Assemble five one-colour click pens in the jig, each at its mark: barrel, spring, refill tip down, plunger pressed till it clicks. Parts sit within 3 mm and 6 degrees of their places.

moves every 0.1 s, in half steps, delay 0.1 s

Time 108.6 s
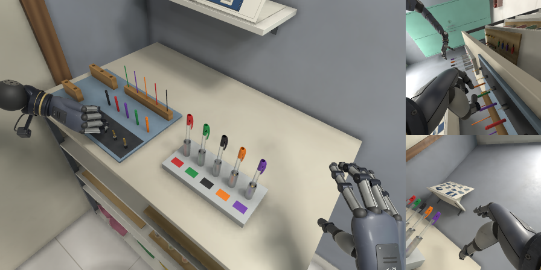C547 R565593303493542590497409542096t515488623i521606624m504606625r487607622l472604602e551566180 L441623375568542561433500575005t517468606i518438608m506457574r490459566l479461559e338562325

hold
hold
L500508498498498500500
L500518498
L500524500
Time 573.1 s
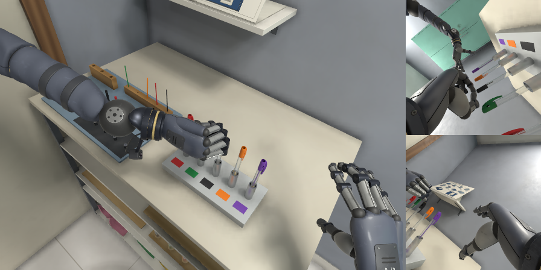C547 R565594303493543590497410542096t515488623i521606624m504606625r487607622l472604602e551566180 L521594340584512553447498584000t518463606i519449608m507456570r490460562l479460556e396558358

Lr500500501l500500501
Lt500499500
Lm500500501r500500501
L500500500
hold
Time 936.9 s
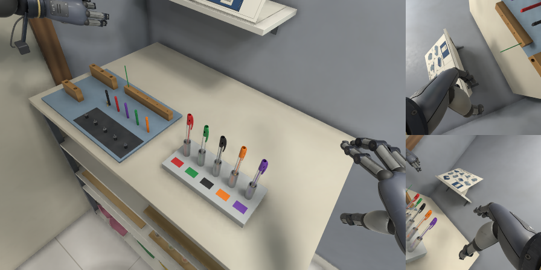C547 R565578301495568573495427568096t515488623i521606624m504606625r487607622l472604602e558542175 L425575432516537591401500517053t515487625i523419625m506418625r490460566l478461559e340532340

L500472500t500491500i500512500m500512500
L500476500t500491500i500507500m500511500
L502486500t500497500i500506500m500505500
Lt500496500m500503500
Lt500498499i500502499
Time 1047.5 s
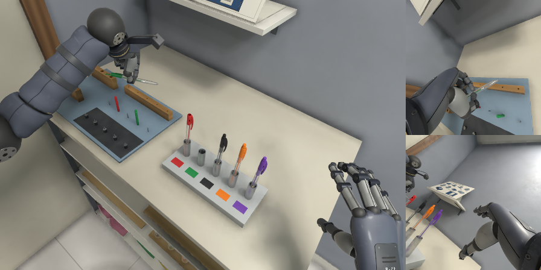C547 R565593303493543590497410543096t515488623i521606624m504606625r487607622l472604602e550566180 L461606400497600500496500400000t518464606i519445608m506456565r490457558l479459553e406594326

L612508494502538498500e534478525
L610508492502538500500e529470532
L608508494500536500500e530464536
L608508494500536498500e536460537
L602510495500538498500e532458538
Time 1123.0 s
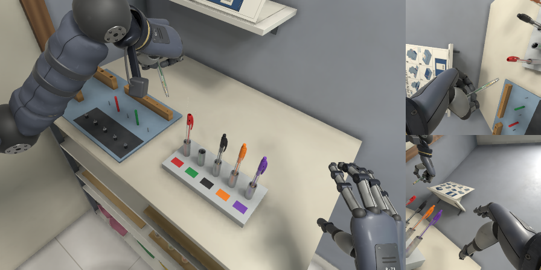C547 R565593303493542590497409542096t515488623i521606624m504606625r487607622l472604602e550566180 L480574371472579554412502452000t517465606i519446608m507455565r490458558l479459553e415590330

L464518528492468485500
L462520530494468485500
L462524530494466485500
L460528530494466485500
L460528530492468485500e475508494
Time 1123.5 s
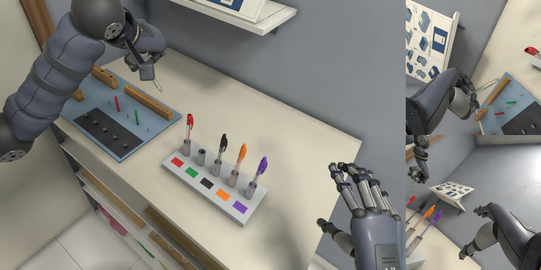C547 R565593303493542590497409542096t515488623i521606624m504606625r487607622l472604602e550566180 L471580378470587538431508428000t517465606i519446608m507455565r490458558l479459553e413593327

L460528530492468485500e475504498
L458530530492468485500
L458530530494468485500
L458528530494468485500
L460528530492468485500
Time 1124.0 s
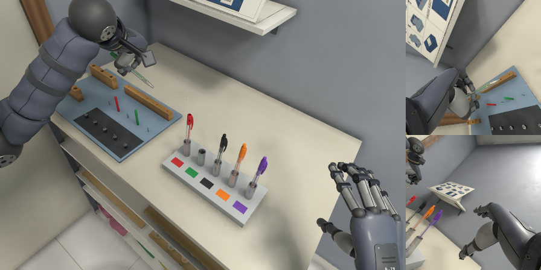C547 R565593303493542590497409542096t515488623i521606624m504606625r487607622l472604602e550566180 L460588386474594523457510410000t517465606i519446608m507455565r490458558l479459553e407595324

L458530530492468485500
L458530530492468485500
L458530530494468485500
L462528528494468485500
L463528524492468485500
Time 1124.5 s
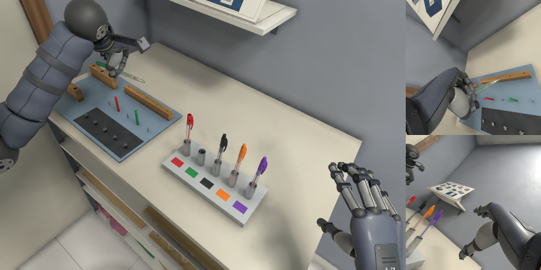C547 R565593303493542590497409542096t515488623i521606624m504606625r487607622l472604602e550566180 L449596394483598509487507401000t517465606i519446608m507455565r490458558l479459553e406597321

L467526521492468485500e490500503
L466528519494468487500e479498509
L457544523496470488500e473504498
L447564524499472492500
L444582518499472494500
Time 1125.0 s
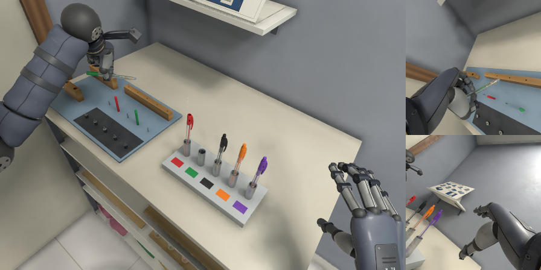C547 R565593303493542590497409542096t515488623i521606624m504606625r487607622l472604602e550566180 L438607400496600499520500402000t517465606i519446608m507455565r490458558l479459553e402598319

L445590512501470496500
L454580507503474493500
L464562503506480489500
L478538501510488484500e468510472
L490518499513494480500e457506480
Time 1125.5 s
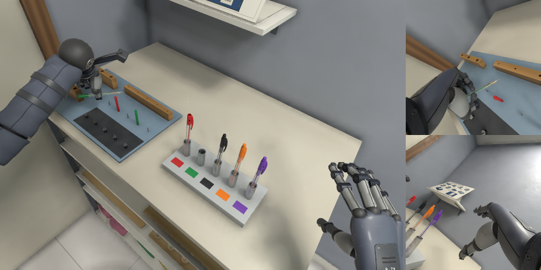C547 R565593303493542590497409542096t515488623i521606624m504606625r487607622l472604602e550566180 L427626403503600500540499408000t517465606i519446608m507455565r490458558l479459553e399602312

L496506501515498476500e462506477
L498504498512498474500
L498504498513498476500
L498506498513500476500t502496498
L495506497513500476500
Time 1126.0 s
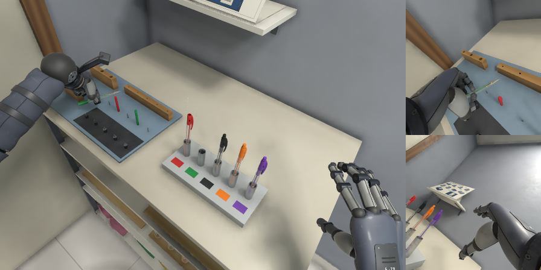C547 R565593303493542590497409542096t515488623i521606624m504606625r487607622l472604602e550566180 L426629403526596513543501410000t517465606i519446608m507455565r490458558l479459553e390604303

L495506497515500476500
L493502497515502478500e467500470
L493498497513502478500
L493494495513502476500
L493494493513504476500
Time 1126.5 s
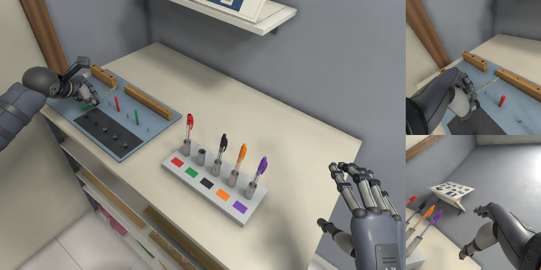C547 R565593303493542590497409542096t515488623i521606624m504606625r487607622l472604602e550566180 L426629403546586524543502410000t519464606i519446608m507455565r490458558l479459553e383605294

L491490493511504476500
L491490493511504476500
L491492493513504476500
L491494493513504476500
L491492493511502476500
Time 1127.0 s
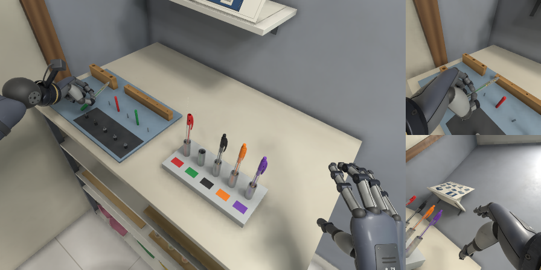C547 R565593303493542590497409542096t515488623i521606624m504606625r487607622l472604602e550566180 L424626402563572530540503408000t519464606i519446608m507455565r490458558l479459553e377604289

L491492493511502476500
L491492493513504476500
L491494493513504476500
L489494496511504476500
L489496496509504478500
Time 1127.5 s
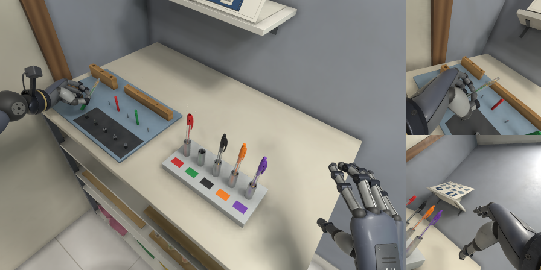C547 R565593303493542590497409542096t515488623i521606624m504606625r487607622l472604602e550566180 L423624400578553534538504408000t519464606i519446608m507455565r490458558l479459553e368601285

L492498497506502485500
hold
hold
hold
hold
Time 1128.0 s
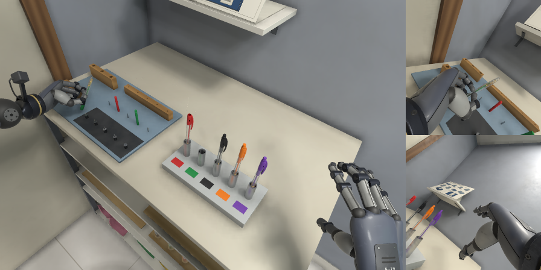C547 R565593303493542590497409542096t515488623i521606624m504606625r487607622l472604602e550566180 L421623400583542535537504407000t519464606i519446608m507455565r490458558l479459553e360598286

L495498497505502491500t499497499i500504498
L491494495507504481500
L487496494509504476500
L487496494511504476500
L487496496511504476500
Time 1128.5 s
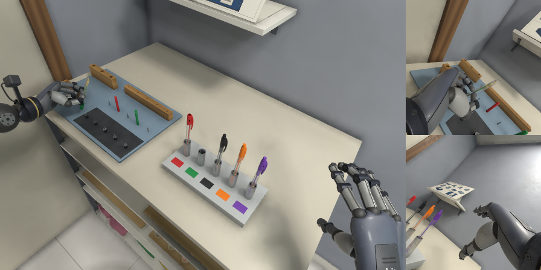C547 R565593303493542590497409542096t515488623i521606624m504606625r487607622l472604602e550566180 L420621399588531535536504407000t518464606i519447608m507455565r490458558l479459553e350591290

L489496496509504476500
L489496496509506476500
L487496496509506476500
L488494498509506476500
L490496497509506476500
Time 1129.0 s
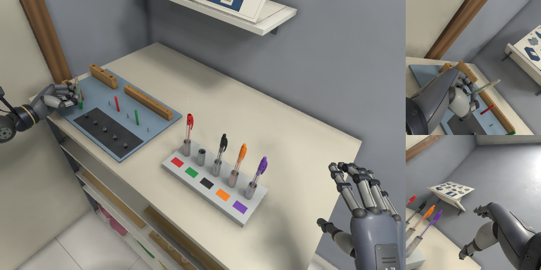C547 R565593303493542590497409542096t515488623i521606624m504606625r487607622l472604602e550566180 L417620397594508533532505406000t518464606i519447608m507455565r490458558l479459553e341580303

L490496497509506478500
L492496499507506481500
L494498499504504485500
L496498501503504490500
hold
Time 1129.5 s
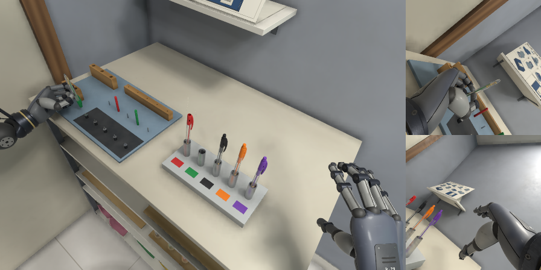C547 R565593303493542590497409542096t515488623i521606624m504606625r487607622l472604602e550566180 L414618397595489528529505404000t518464606i519447608m507455565r490458558l479459553e342580308

hold
hold
L498494500498500500500
L498488502494502501500
L499484504492504501500
